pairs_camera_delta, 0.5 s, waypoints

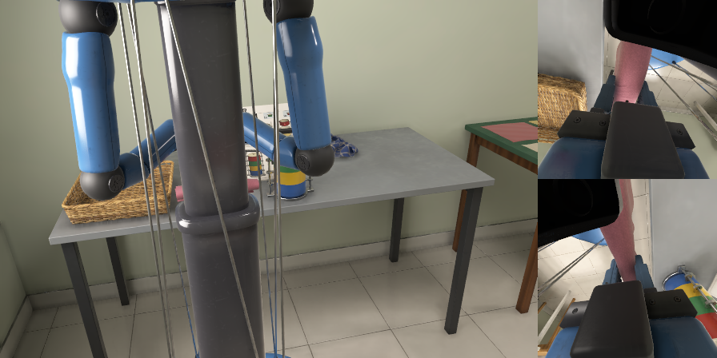R -103 19 1347, 4 91 41, -19 -40 90, 28. L -229 34 1324, 4 91 42, 20 41 -89, 42. Base. Camera 715, -4 -91 -42

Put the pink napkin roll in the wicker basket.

R: position x=+0 y=+0 z=+0 grip=-2 | L: position x=+0 y=+0 z=+0 grip=-2 | base forward=+5 left=+4 turn_left=+0.0
